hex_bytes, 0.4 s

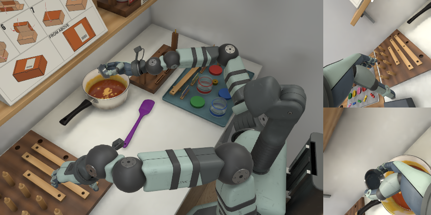R -202 799 874, -85 -4 -52, -49 43 76, 50, tips 12 9 104, 20 72 105, 5 71 105, -9 36 46. L -194 720 359, 0 100 0, 96 0 -28, 81, tips 13 10 103, 18 -89 104, 3 -89 105, -11 -90 102. Base. Camera 971, 3 76 65, 100 -3 0

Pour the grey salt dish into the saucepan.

8227D27D97DF4A97BF8F2800800800800800800800800800800800800800800800800800800000800800800800800800800800800800800800800800800
